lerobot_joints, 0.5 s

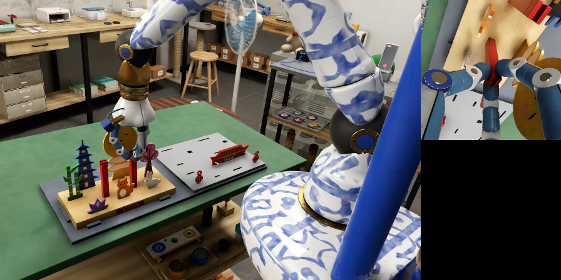R joints -36 29 -2 105 -1 43 37, 444 257 908, 5 0 -100, 100 -3 5, 9, tips 0 -9 146, 13 7 147, -12 7 147. Torso joints 525. Base. Camera -202 575 1334, 67 -57 -47, -61 -79 9
{"j1.pos": -36.0, "j2.pos": 29.3, "j3.pos": -1.5, "j4.pos": 105.4, "j5.pos": -1.5, "j6.pos": 43.0, "j7.pos": 37.4, "grip.pos": 6, "thumb_x.pos": 0.0, "thumb_y.pos": -9.3, "thumb_z.pos": 145.8, "index_x.pos": 13.0, "index_y.pos": 6.7, "index_z.pos": 146.7, "middle_x.pos": -11.9, "middle_y.pos": 7.1, "middle_z.pos": 146.9, "t1.pos": 524.7, "forward.pos": 0.0, "left.pos": 0.0, "turn_left.pos": 0.0}

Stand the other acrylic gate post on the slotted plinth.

{"j1.pos": -36.4, "j2.pos": 29.8, "j3.pos": -2.1, "j4.pos": 105.6, "j5.pos": -1.0, "j6.pos": 42.3, "j7.pos": 37.0, "grip.pos": 9, "thumb_x.pos": 0.0, "thumb_y.pos": -11.8, "thumb_z.pos": 146.0, "index_x.pos": 14.5, "index_y.pos": 8.2, "index_z.pos": 147.1, "middle_x.pos": -13.5, "middle_y.pos": 8.4, "middle_z.pos": 147.4, "t1.pos": 524.8, "forward.pos": 0.1, "left.pos": 0.1, "turn_left.pos": 0.0}
